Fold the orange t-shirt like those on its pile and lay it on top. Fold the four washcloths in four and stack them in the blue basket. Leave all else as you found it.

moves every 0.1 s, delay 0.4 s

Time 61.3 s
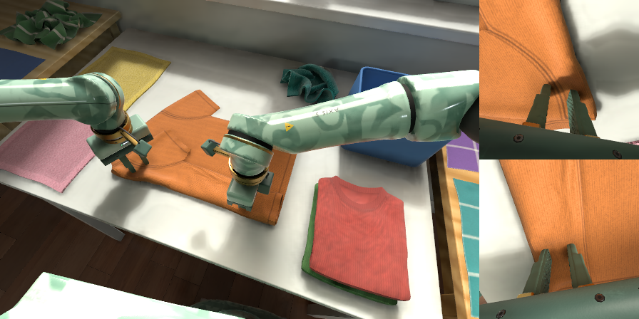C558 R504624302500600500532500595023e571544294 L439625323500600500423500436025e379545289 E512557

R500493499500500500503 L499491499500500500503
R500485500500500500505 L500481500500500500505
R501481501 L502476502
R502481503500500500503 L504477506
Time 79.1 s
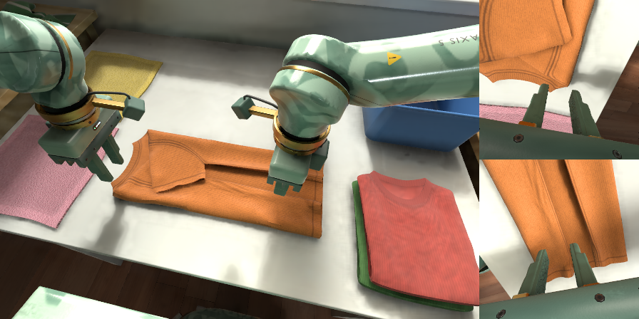C558 R520595298500600500530500595031e589525286 L443595304498599490483489402033e377532285 E512557

R503498495500486500500 L525494509501513498500
R504499495501485500500 L526494509501514498503
R504499494501485500500 L527494509501515498500
R503499494500485499503 L529495508501516499500
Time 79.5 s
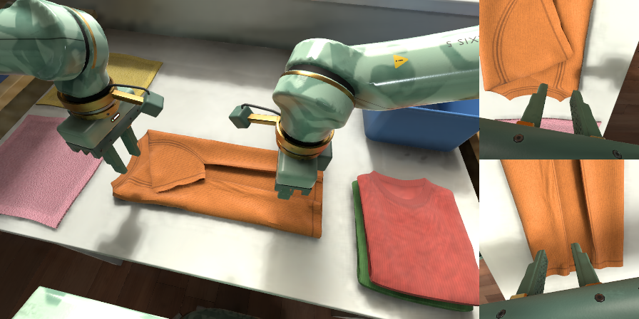C558 R520595297501600500515500599034e589523286 L451593308498600491467491406033e383530292 E512557

R504499494500484499500 L531496508502517498500
R505499494501483500500 L532497507502517498504
R505499494501482500500 L533497506502517498500
R506499494500482499504 L534498506501517498500
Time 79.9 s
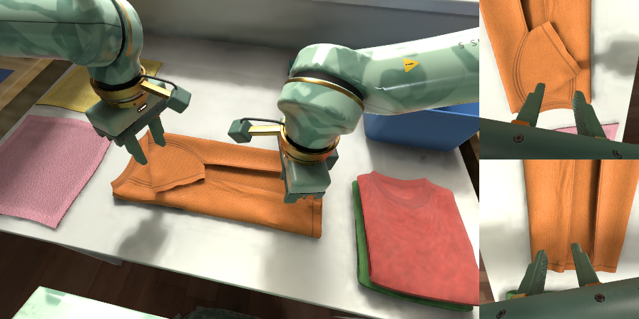C558 R522594294501600502491498600037e591521285 L463590312498600493446493416040e395528303 E512557

R506499494500482499500 L536499505500518499500
R506499494501482500500 L537499504500518500500
R506499494501482500500 L538500503500518501500
R507499494500482499503 L538501503500518501500
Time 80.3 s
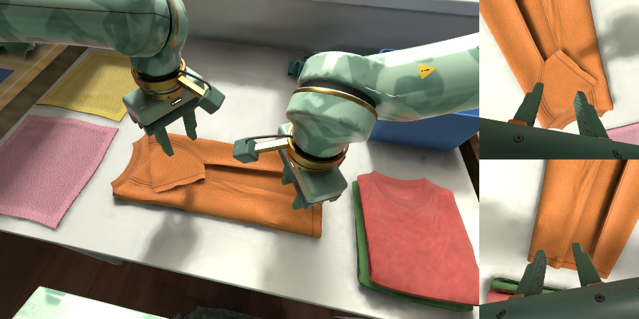C558 R524594292501600503469498595037e592519284 L475589315498600496429496430044e404528308 E512557

R507500495500482499500 L539501503500518501500
R507500494501482500500 L539501503500518501500
R507499494501483501500 L538502502500517501500
R508499494501483501500 L538503501500517500500
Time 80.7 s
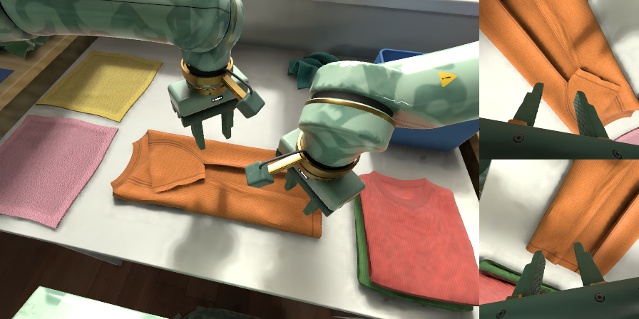C558 R526594290501600504444497583041e594517282 L491589317497600496413495452044e420529314 E512557

R509501495501484501500 L537503501500517500500
R510502494501484501500 L535503501500516501500
R510502494501485502500 L534503500500515501500
R510502494500485502500 L533504498500514500500
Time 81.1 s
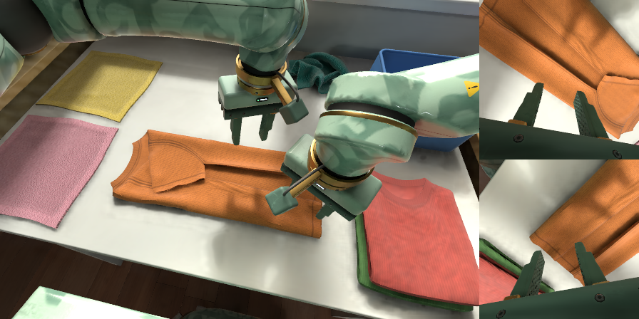C558 R529594288500600506424497565044e597515280 L508590318494600496403493477044e439531317 E512557

R509503496500486501500 L531507498500512500500
R507504497501487501500 L528509498500509500500
R504505497501488501500 L525512496500506500500
R503506498501490501500 L523515495501505499500
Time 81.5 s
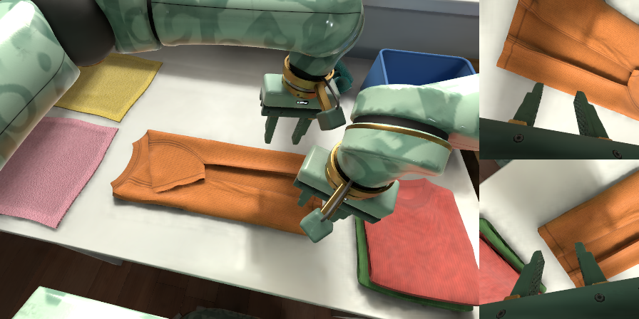C558 R534595286497600507411494545044e602515276 L523592318491600497400491500044e455535316 E512557

R501510499500493501500 L521516495501504499500
R500514499500496500500 L518514496500503500500
R500510499 L510509497500502500500
L503503499
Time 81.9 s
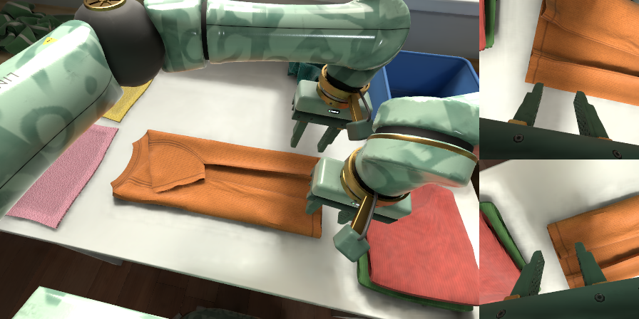C558 R537597284494600507404492527044e607516273 L536596317490599497402491515044e469539312 E512557

hold
hold
R500507500 L500506499
R500514500 L500514499
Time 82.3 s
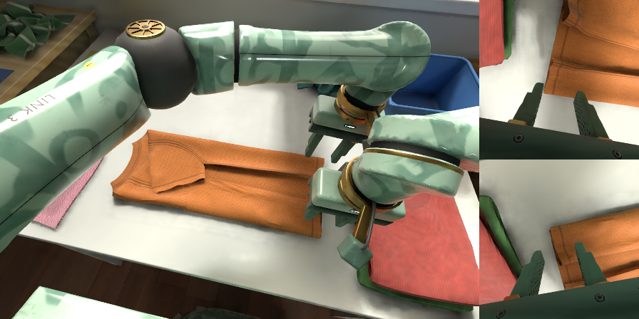C558 R537601284493600507402492520044e607518274 L543601315490599498402491520044e476544308 E512557

R500518499 L500518500
R500516499 L500516500
R499512500 L499512499
R499508500 L499509499
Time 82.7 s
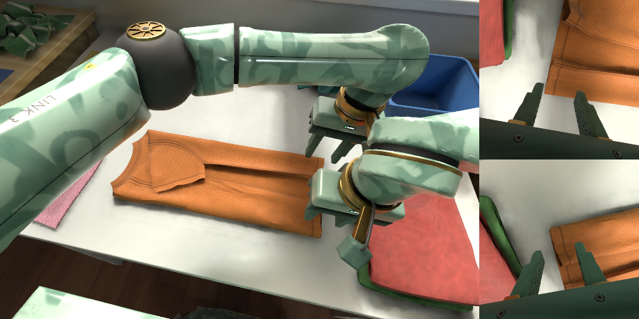C558 R537603284493600507402492520044e607519274 L543602315491600498402491520044e476544308 E512557

R500506499 L499507500
R500505499 L500506500
R500503499
hold
